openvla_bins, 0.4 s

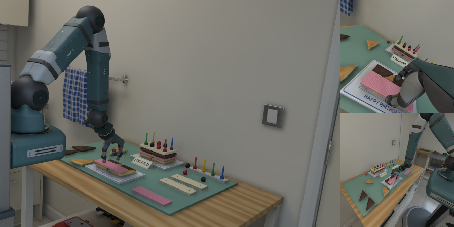R -248 191 1489, -22 92 33, 73 -7 69, 33, tips 15 14 124, 15 80 125, 6 43 74. Base. Camera 572, 10 -98 -19

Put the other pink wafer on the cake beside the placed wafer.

136 129 119 125 128 122 95 128 127 128 128 129 128 128 128 128 128 128 128
